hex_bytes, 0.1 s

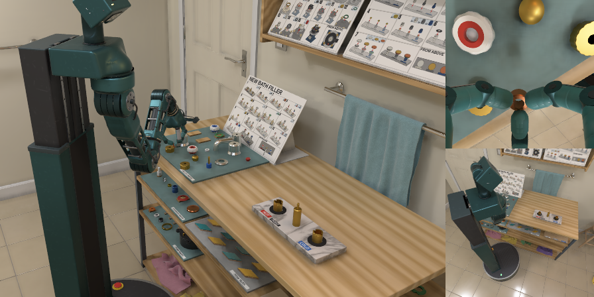R -189 831 1799, 0 100 0, -60 0 -80, 15, tips 0 -17 136, 13 8 136, -14 8 136. Base. Camera 899, 1 42 91, 100 -1 0

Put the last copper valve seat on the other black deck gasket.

8D67E37837EA80088CFEE800800800800800800800800800800800800
